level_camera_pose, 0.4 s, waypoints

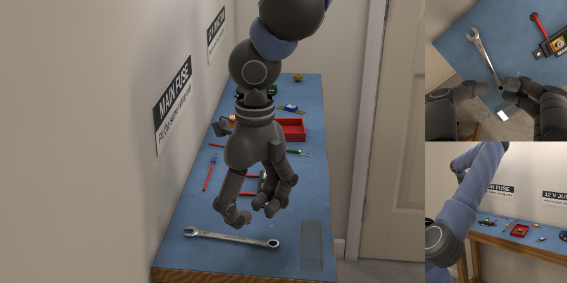R 54 493 718, 0 100 0, 74 0 67, 22, tips 0 -23 159, 15 22 160, -15 21 160. Camera 550, -1 44 90, 100 3 0
R513623429500600500574500567022t500500500i500500500m500500500

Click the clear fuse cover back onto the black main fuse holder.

R528621425501600500598499519022t500499500
